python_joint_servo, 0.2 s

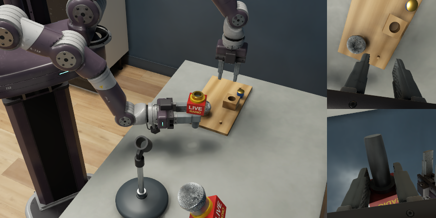R joints -63 81 23 53 0 -67 0, 365 404 135, 46 89 0, -89 46 0, 40. L joints 58 36 27 78 0 40 -100, 297 572 176, -1 -1 -100, 67 74 -1, 40. Torso joints 855. Base. Camera 1093 -115 921, -66 36 -66, 48 88 0
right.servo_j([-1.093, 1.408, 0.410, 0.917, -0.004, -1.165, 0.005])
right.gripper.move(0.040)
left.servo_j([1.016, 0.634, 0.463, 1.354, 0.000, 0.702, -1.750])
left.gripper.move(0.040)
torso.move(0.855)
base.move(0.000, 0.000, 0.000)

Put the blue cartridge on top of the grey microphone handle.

right.servo_j([-1.093, 1.409, 0.410, 0.916, -0.004, -1.167, 0.005])
right.gripper.move(0.030)
left.servo_j([1.100, 0.784, 0.418, 1.211, -0.003, 0.730, -1.832])
